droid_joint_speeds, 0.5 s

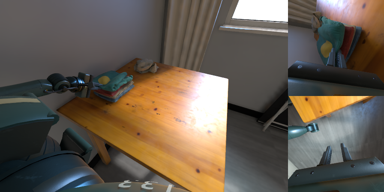R joints 96 52 -85 111 -83 98 -30, 423 -212 914, 0 1 -100, 100 -1 0, 30. L joints 99 116 -113 114 -112 23 -73, 394 550 841, 81 8 -58, -57 -9 -82, 7. Torso joints 281. Base. Head 35 40. Camera 99 49 1218, 63 44 -64, 57 -82 0

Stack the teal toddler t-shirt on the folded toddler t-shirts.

[0.00, 0.00, 0.00, 0.00, 0.00, 0.00, 0.00, 0.73, -0.01, 0.02, 0.01, 0.01, 0.02, 0.00, -0.02, 0.79, 0.000, 0.000, 0.000, 0.000, 0.00, 0.00]
